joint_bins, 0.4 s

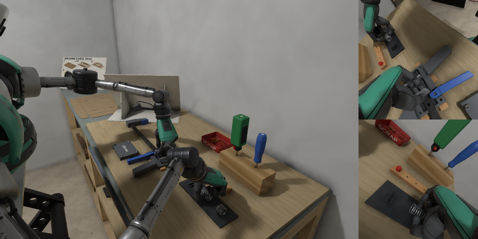R joints 30 49 -31 107 34 -69 35, 534 -255 24, 1 0 -100, 100 1 1, 10, tips 17 28 107, 18 63 108, 7 43 74, -10 40 66, -21 39 60. L joints 86 20 -90 71 97 -74 -43, 515 31 51, -5 35 -93, 4 94 35, 2, tips 15 -38 124, 24 -55 125, 6 -55 125, -10 -43 56, -22 -42 51. Torso joints 280. Base. Camera 190 -629 508, 49 77 -40, 84 -53 0

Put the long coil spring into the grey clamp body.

127 128 127 127 128 129 128 15 128 128 127 129 128 127 128 128 125 128 128 126 128 128 125 131 141 118 158 111 151 145 0 128 128 128 128 128 128 128 128 128 128 128 128 128 128 128 130 128 128 128
